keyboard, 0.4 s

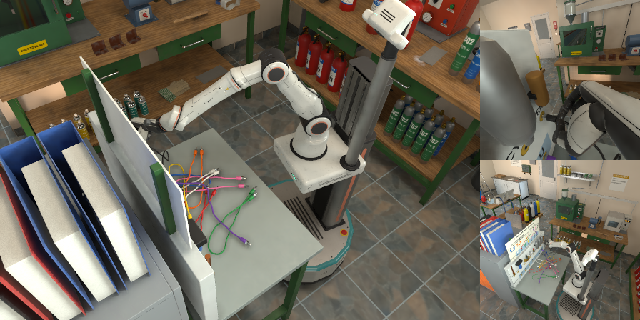R -453 1222 1080, -54 75 -39, -58 0 81, 0, tips 24 58 154, 27 74 156, 10 64 89, -15 61 79, -31 60 72. Base. Camera 1409, 1 77 64, 100 -1 0

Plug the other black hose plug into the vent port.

> a5 r1 s5
